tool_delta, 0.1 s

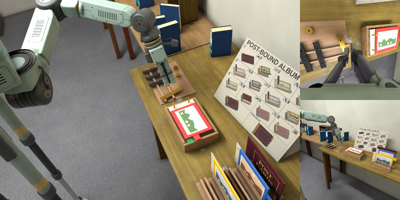R -37 723 804, 25 93 -28, 17 -33 -93, 5. Camera 817, -11 71 70, 99 15 0

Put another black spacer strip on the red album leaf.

R495488499522510497502
